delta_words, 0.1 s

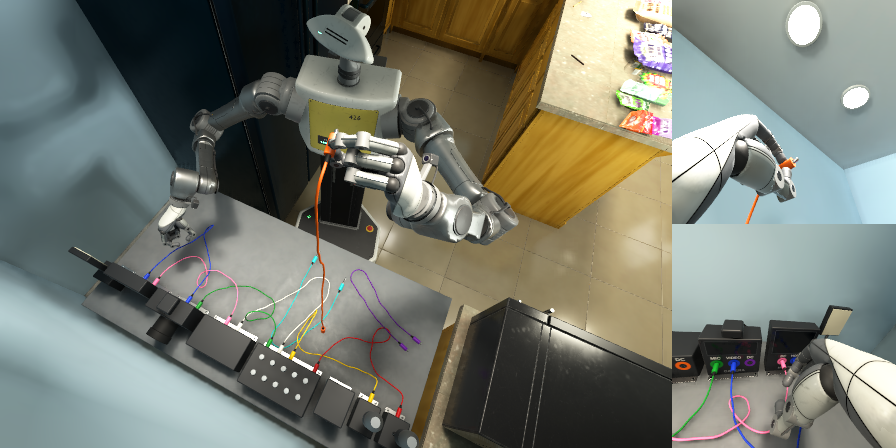R -498 1064 487, 21 93 -31, -83 0 -55, 11, tips 17 32 122, 18 70 124, 7 47 80, -11 43 72. L 4 319 281, -97 -13 22, -5 93 36, 0, tips 18 -43 122, 19 -65 123, 7 -49 67, -11 -47 60. Base. Camera 1229, 3 88 47, 100 -4 0

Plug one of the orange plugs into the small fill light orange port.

R right 0 open 1t501500500i500500500m500500500r500500499 L right 0t505464475i509538470m500501500r500501500 B500500500
